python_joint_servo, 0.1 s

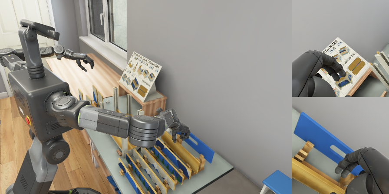R joints 102 70 -123 96 59 -41 56, 506 -437 970, 0 0 -100, 98 -21 0, 36, tips 14 22 125, 23 72 126, 6 72 125, -9 40 66, -21 39 60. L joints 61 97 -57 118 131 -32 -39, 412 317 1183, 37 -33 -87, -65 58 -50, 36, tips 15 -21 124, 24 -72 126, 6 -72 125, -10 -40 66, -21 -39 60. Torso joints 384. Base. Camera -252 -913 1719, 62 61 -49, 72 -70 4
right.servo_j([1.773, 1.224, -2.146, 1.670, 1.035, -0.719, 0.979])
right.gripper.move(0.036)
right.move_thumb(0.014, 0.022, 0.125)
right.move_index(0.023, 0.072, 0.126)
right.move_middle(0.006, 0.072, 0.125)
right.move_ring(-0.009, 0.040, 0.066)
right.move_little(-0.021, 0.039, 0.060)
left.servo_j([1.073, 1.695, -0.997, 2.066, 2.282, -0.551, -0.682])
left.gripper.move(0.036)
left.move_thumb(0.015, -0.021, 0.124)
left.move_index(0.024, -0.072, 0.126)
left.move_middle(0.006, -0.072, 0.125)
left.move_ring(-0.010, -0.040, 0.066)
left.move_little(-0.021, -0.039, 0.060)
torso.move(0.384)
base.move(0.000, 0.000, 0.000)

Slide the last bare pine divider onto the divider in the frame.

right.servo_j([1.757, 1.226, -2.148, 1.644, 1.039, -0.691, 0.962])
right.move_thumb(0.015, 0.022, 0.125)
